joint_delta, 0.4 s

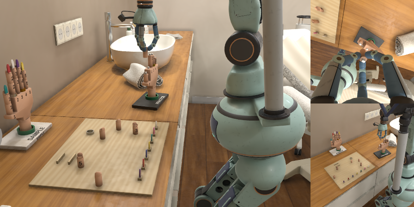R joints 16 -5 119 3 58 83, 336 -91 249, 1 1 -100, -19 -98 -1, 12, tips 0 -12 146, 14 8 146, -12 8 146. Torso joints 272. Base. Camera 150 1108 482, 12 -93 -36, -99 -12 -1

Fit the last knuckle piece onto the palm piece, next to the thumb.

R533513521501469474488t500517490i477486484m521488486 B500500500
